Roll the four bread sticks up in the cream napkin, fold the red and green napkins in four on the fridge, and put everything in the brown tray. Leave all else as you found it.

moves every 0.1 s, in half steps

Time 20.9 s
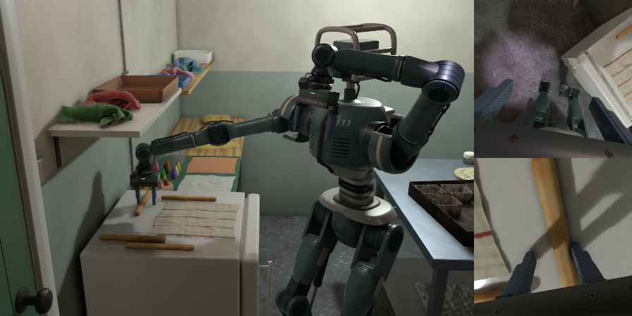C519 R409691680500600500400500506050e482621689 L552587560486598490441500581110e626545533

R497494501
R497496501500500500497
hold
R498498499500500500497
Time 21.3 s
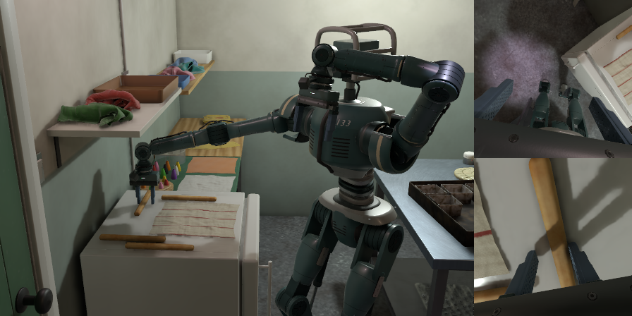C519 R409690680500600500400500506045e482621688 L552587560486598490441500581110e626545533

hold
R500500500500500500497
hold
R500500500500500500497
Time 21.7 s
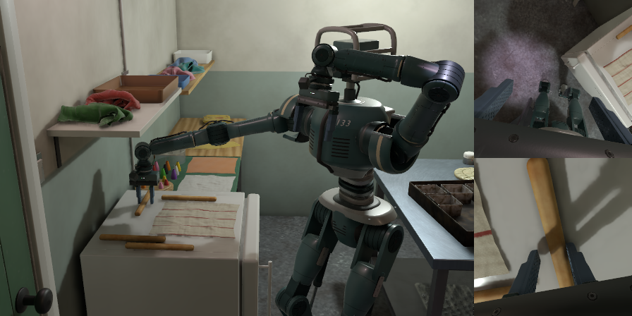C519 R409690680500600500400500507039e482621688 L552587560486598490441500581110e626545533

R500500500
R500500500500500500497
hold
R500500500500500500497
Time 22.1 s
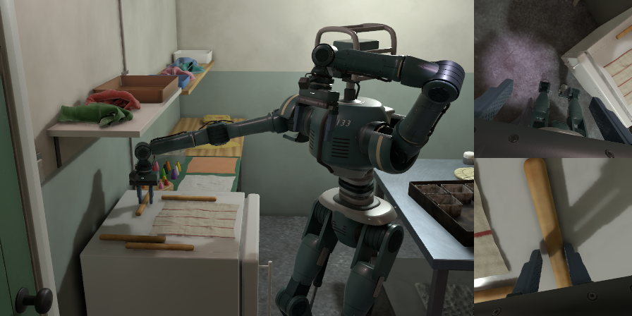C519 R409690680500600500400500507033e482621688 L552587560486598490441500581110e626545533

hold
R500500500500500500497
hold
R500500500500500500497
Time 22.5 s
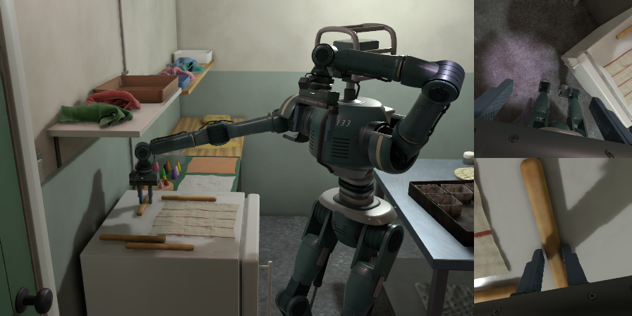C519 R409690680500600500400500507027e482621688 L552587560486598490441500581110e626545533

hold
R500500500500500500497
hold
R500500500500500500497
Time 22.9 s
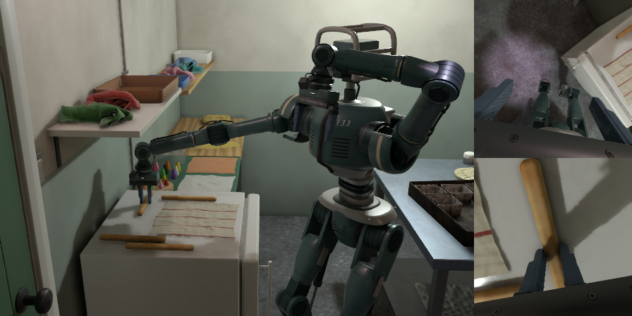C519 R409690680500600500400500506021e482620688 L552587560486598490441500581110e626545533

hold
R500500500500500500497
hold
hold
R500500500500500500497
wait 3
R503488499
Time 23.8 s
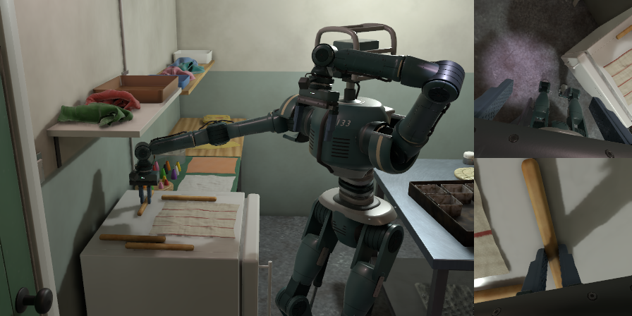C519 R409690680500600500400500506018e482620688 L552587560486598490441500581110e626545533

R504474498
R508460498500500500497
R516454493
R527458486
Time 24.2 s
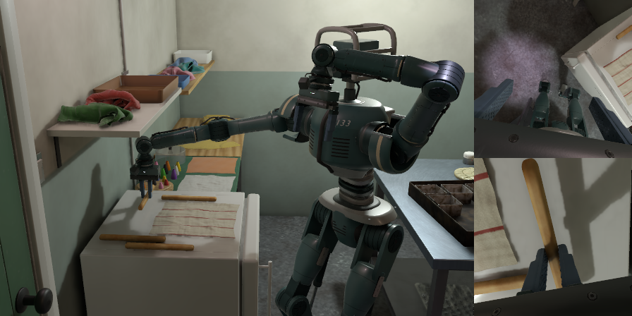C519 R411682679500600500400500506017e483618696 L552587560486598490441500581110e626545533

R536462477500502500500
R551466465
R563470451498502499500e516486549
R572474445
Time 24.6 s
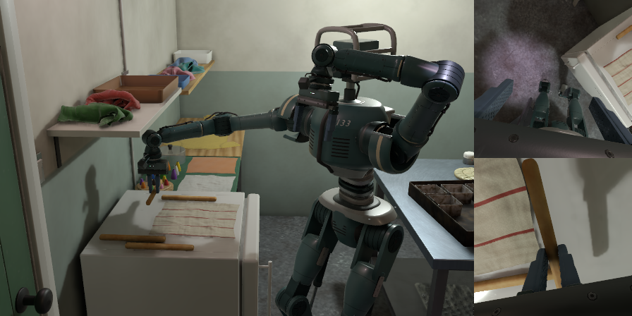C519 R421675672499600500400499508017e487616708 L552587560486599490441500581110e626545533

R575478444499502497500
R576488445
R572496449
R569504453498502499500
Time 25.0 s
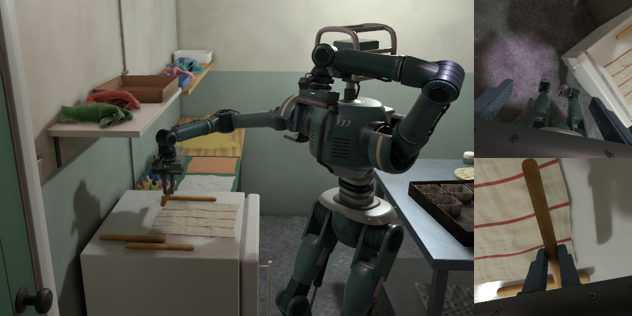C519 R437672661500600501400500509017e489615713 L552587560486599490441500581110e626545533

R570508455
R571514458
R570518460
R558518469500502500500
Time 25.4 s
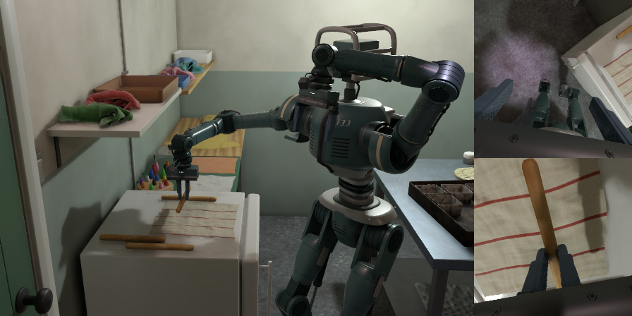C519 R452675651500600500400500510017e490616715 L552587560486598490441500581110e626545533

R540514479
R519508491
R506504497499500497500
hold
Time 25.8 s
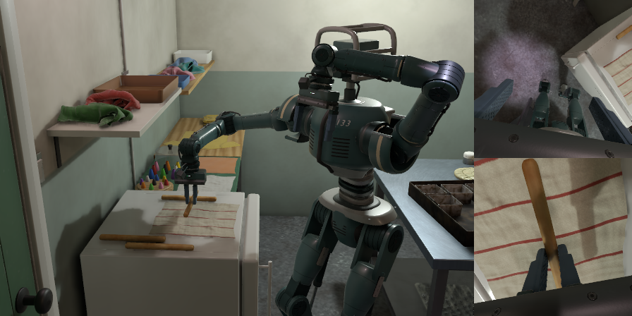C519 R457677649500600500401500511017e490617715 L552587560486598490441500581110e626545533

hold
R498512499
R499526497e499502497
R499538497e499502497
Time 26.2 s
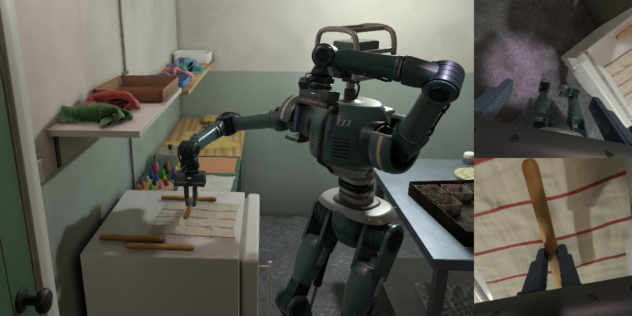C519 R457680648501600500401501511017e490618714 L552587560486598490441500581110e626545533

R498538499499498502500e500510496
R500534500e503512499
R500526500e500510496
R500520500e499506495
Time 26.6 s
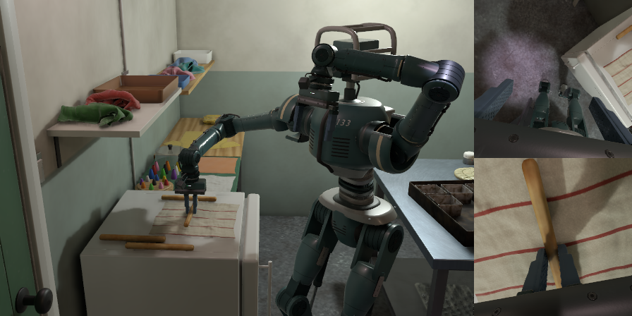C519 R457687648500600500401500510017e490620714 L552587560486598490441500581110e626545533

R499514497
R500508500
R500504500
R500502500
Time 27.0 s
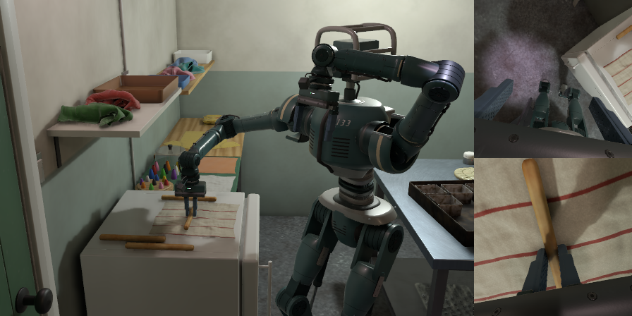C519 R457689648500600500400500510017e490620713 L552587560486598490441500581110e626545533

hold
hold
hold
R500500500500500500513
hold
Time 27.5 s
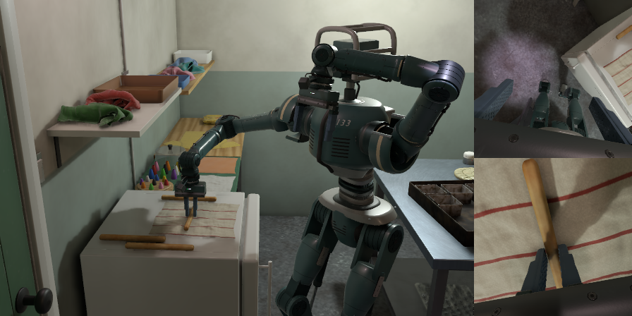C519 R457689648500600500400500510023e490621713 L552587560486598490441500581110e626545533

hold
hold
hold
hold
R502484501
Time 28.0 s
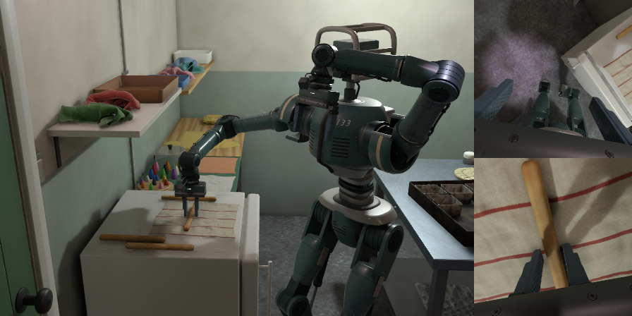C519 R457689648500600500400500510030e490621713 L552587560486598490441500581110e626545533

R501466503500500500503
R500450504
R500448504500504500500
R500458507503512499500
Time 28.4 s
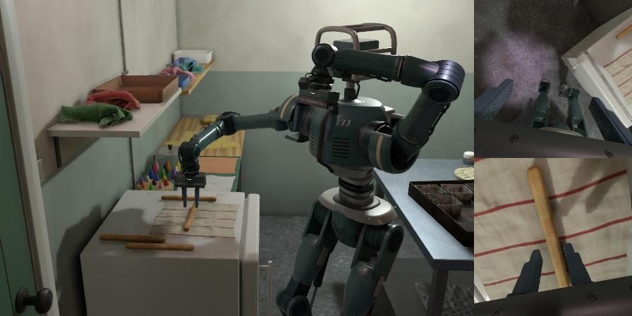C519 R457679649500600500401500512033e490618715 L552587560486598490441500581110e626545533

R499472509501522498500
R499482513500528500500
R497486521500532500503
R498488527500534500500
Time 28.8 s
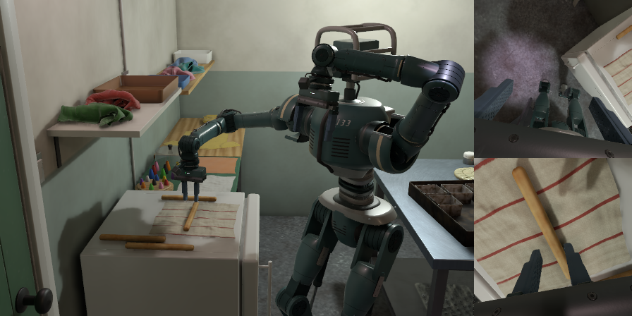C519 R456675653500600500406500533033e491616717 L552587560486598490441500581110e626545533

R496488530500536500504
R497490533500534500500
R495492536500534500506
R495492536500534500500
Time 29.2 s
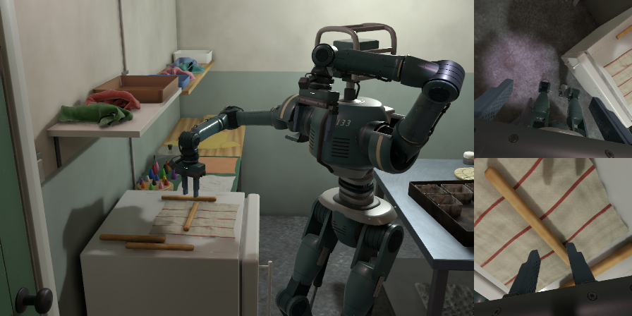C519 R456673660499600500417499556039e494613722 L552587560486598490441500581110e626545533

R494492538500534500500
R495496536498534499500
R495498536499534497500
R496500535501534498500
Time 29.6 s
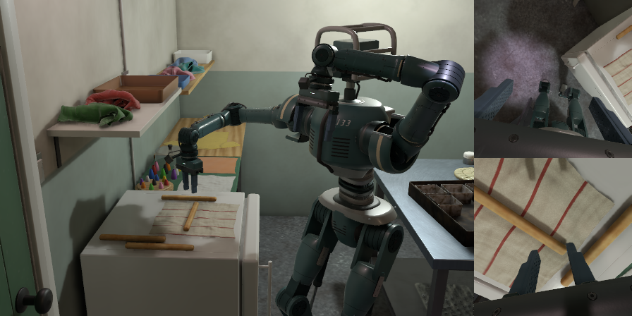C519 R455672668500600500434500576039e498611727 L552587560486598490441500581110e626545533

R495500532500534500500
R495502532500534500500
R497504533500534500503
R497506533500534500500
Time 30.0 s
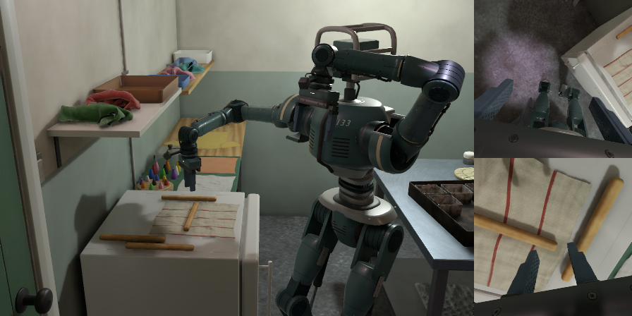C519 R454672675500600500456500590042e501608731 L552587560486598490441500581110e626545533

R495506532500534500500
R495508532500534500500
R494510534500534500500
R495510532500534500500
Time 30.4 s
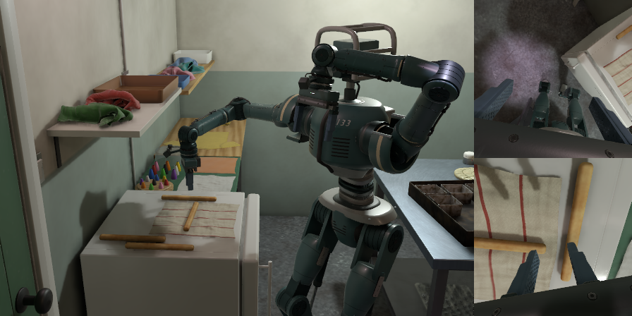C519 R453674682500600500480500598042e503606734 L552587560486598490441500581110e626545533

R497512533500534500500
R496514535500534500500
R496516535501532498500
R496512526500526500500
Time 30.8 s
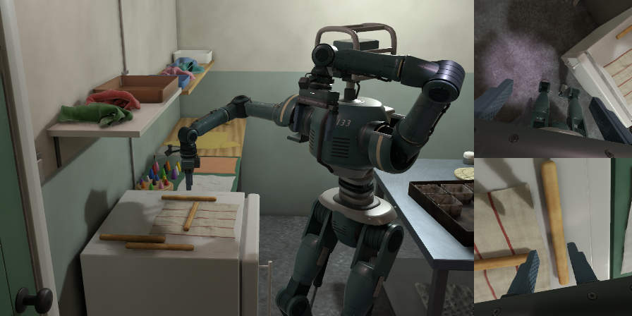C519 R452677689500600500505500600042e506604736 L552587560486598490441500581110e626545533

R497510517500518500500
R498504508500508500500
hold
R500500500
R500500500500500500500
R500502500
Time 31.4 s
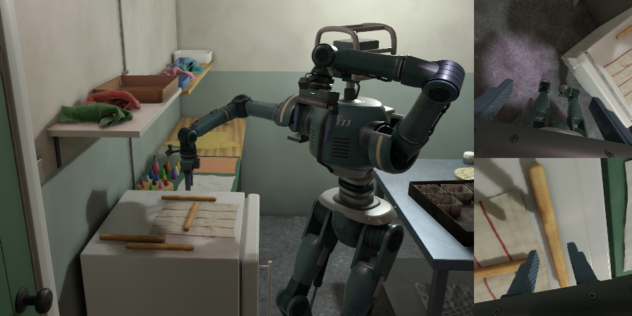C519 R452678690500600500511500599042e506604737 L552587560486598490441500581110e626545533

R497510501
R496518502
R495526501
R495532501
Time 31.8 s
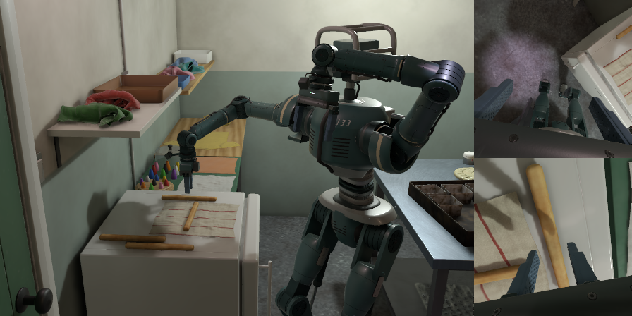C519 R451682691500600500511500599042e506605736 L552587560486598490441500581110e626545533

R497532501
R498528499
R500524500
R500522500
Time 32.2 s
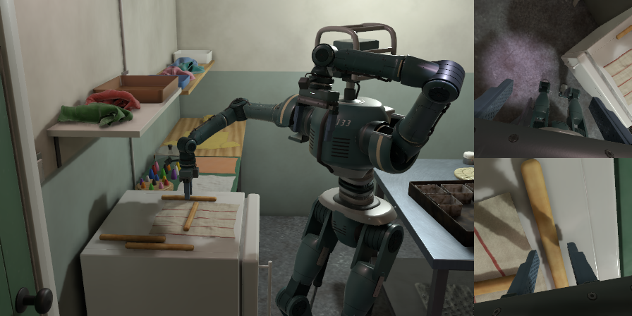C519 R450688691500600500511500599042e504607735 L552587560486598490441500581110e626545533

R500516500
R500508500
R500504500
hold
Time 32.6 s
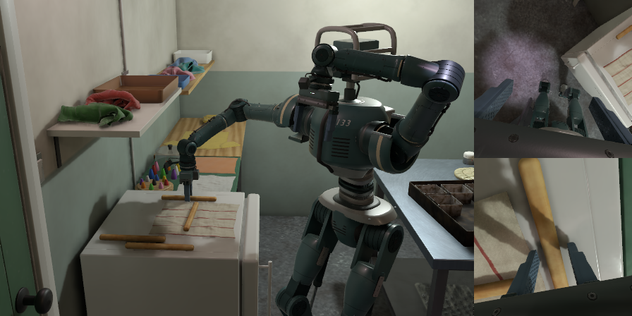C519 R450690691500600500510500599042e504608735 L552587560486598490441500581110e626545533

R500500500
hold
R500498500500502500497
hold
R500500500500500500497
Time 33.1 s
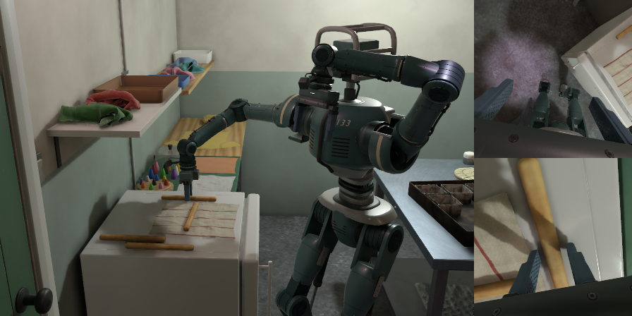C519 R450690691500600500511500599036e504608735 L552587560486598490441500581110e626545533

hold
R500500500500500500497
hold
R500500500500500500497
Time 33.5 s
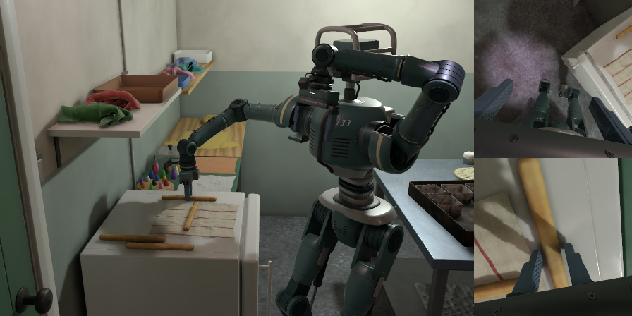C519 R450690691500600500511500599030e504608735 L552587560486598490441500581110e626545533

hold
R500500500500500500497
hold
R500500500500500500497
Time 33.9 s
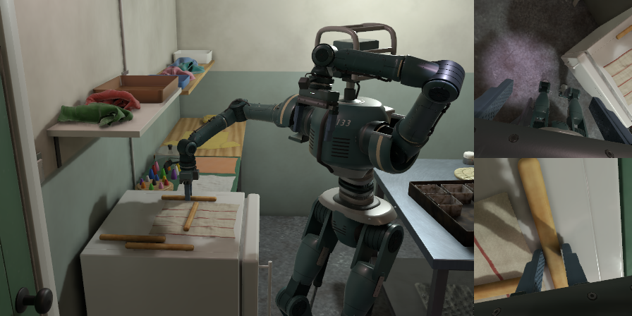C519 R450690691500600500511500599024e504608735 L552587560486598490441500581110e626545533

hold
R500500500500500500497
hold
R500500500500500500497
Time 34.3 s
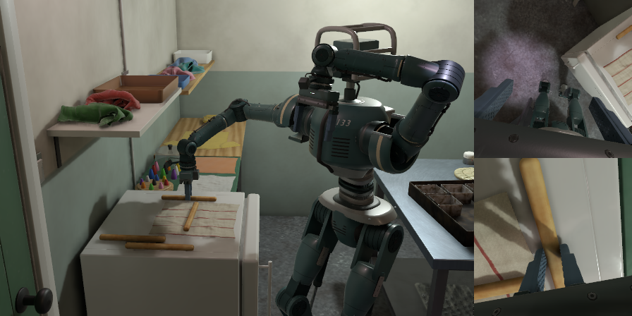C519 R450690691500600500511500599021e504608735 L552587560486598490441500581110e626545533

hold
R500500500500500500497
hold
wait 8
R500500500500500500506
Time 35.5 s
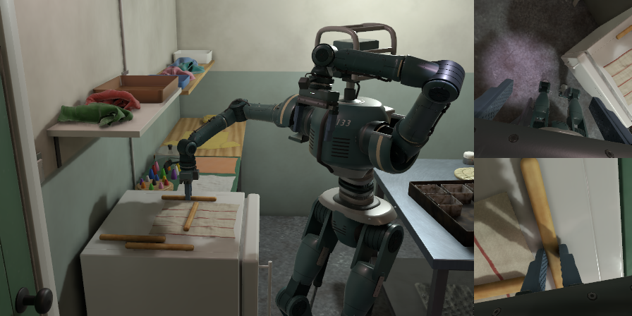C519 R450690691500600500511500599019e504608735 L552587560486598490441500581110e626545533

hold
hold
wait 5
R500500500500500500497
hold
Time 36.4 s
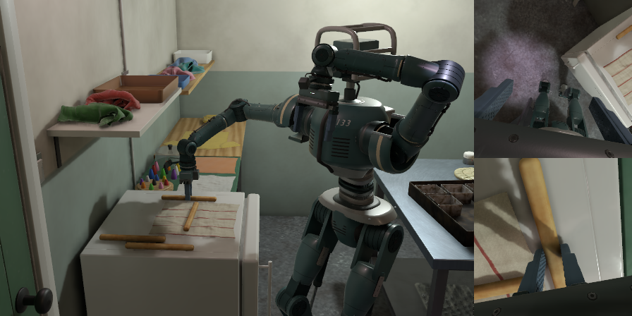C519 R450690691500600500511500599022e504608735 L552587560486598490441500581110e626545533

hold
hold
R500500500500500500497
hold
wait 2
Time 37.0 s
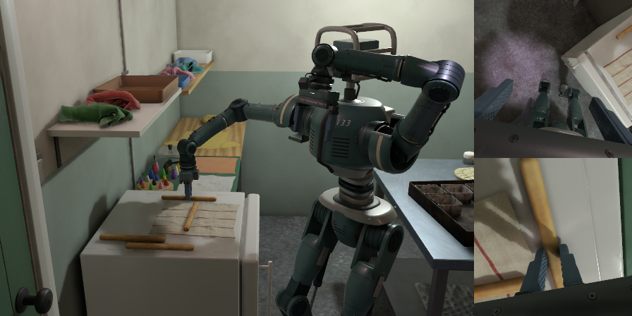C519 R450690691500600500511500599020e504608735 L552587560486598490441500581110e626545533

R500488500
R500474500500498500500
R501460498500496500500
R504454498500496500500
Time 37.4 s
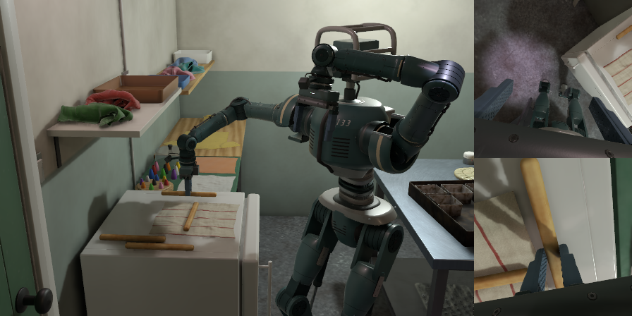C519 R451684691500600500509500600020e505606736 L552587560486598490441500581110e626545533

R505458496500494500500
R506468494500492500500
R505480491500484500500
R507488488500474500500
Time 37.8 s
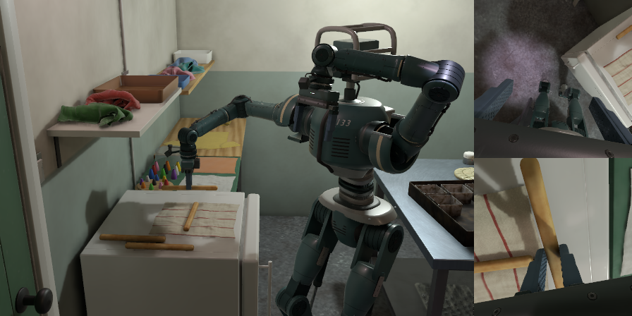C519 R452678689500600500500500600020e506604737 L552587560486598490441500581110e626545533

R510492483500468500500
R511492477500466500500
R513492470500466500500
R513492466500468500500
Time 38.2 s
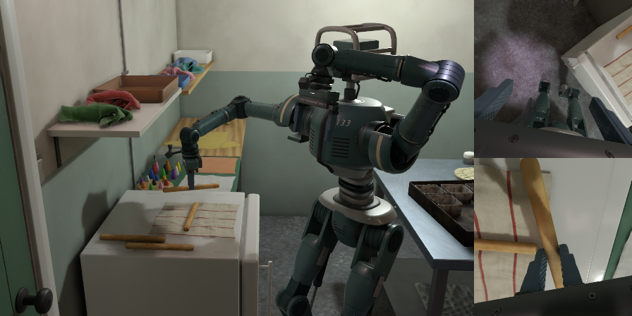C519 R454676684500600500475500597020e505605736 L552587560486598490441500581110e626545533

R514494464500468500500
R515494462500468500500
R516496461500468500500
R516496461500466500500
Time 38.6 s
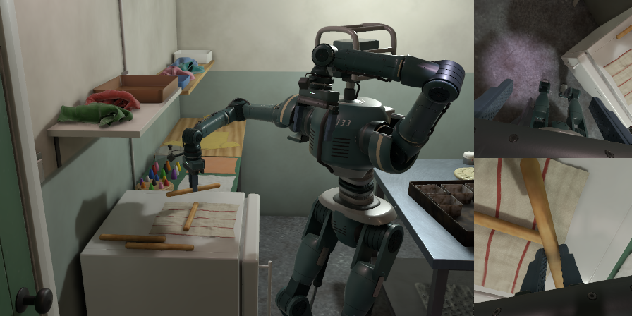C519 R458675676500600500452500588020e503607734 L552587560486598490441500581110e626545533

R515498462500466500500e485504486
R512498463500468500500
R512498463499468502500
R515500467500468500500
